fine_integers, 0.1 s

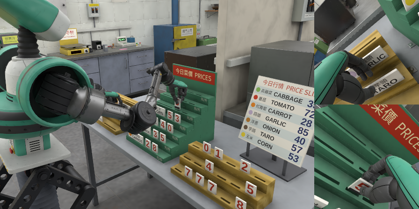R 669 -31 219, 12 0 -99, 99 -1 12, 2, tips 14 39 125, 23 56 126, 6 56 125, -10 43 56, -22 42 50. L 514 317 116, 20 0 -98, -98 2 -20, 19, tips 15 -30 124, 24 -64 125, 6 -64 126, -10 -40 66, -21 -39 60. Base. Camera -191 -930 662, 59 73 -35, 77 -64 -3
66896,-3105,21890,21698,21468,1326,163,1409,3920,12488,2339,5550,12565,605,5614,12523,-1017,4264,5563,-2196,4180,5037,51417,31692,11615,-20946,21287,-2160,1853,1516,-3023,12416,2408,-6364,12547,589,-6388,12589,-983,-4042,6578,-2143,-3929,5971,0,0,0

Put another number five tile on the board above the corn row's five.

66837,-3146,21455,21976,21151,1785,0,1555,5220,12066,2285,4898,12290,548,5037,12258,-1053,4208,5594,-2156,4180,5031,51441,31702,9776,-20967,21226,-2189,1865,1511,-3003,12419,2408,-6359,12549,587,-6394,12586,-988,-4030,6552,-2119,-3939,5972,7,-10,-2
